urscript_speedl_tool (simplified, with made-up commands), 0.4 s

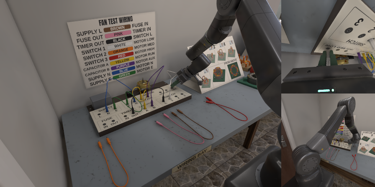R 168 459 888, -60 72 36, -52 0 -86, 11. Base. Camera 1335, -4 49 87, 100 9 0

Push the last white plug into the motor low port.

speedl(in_tool([-0.026, 0.001, -0.028, 0.00, 0.00, 0.00]), a=5)
rq_move(255)
set_base([0.000, 0.000, 0.000])
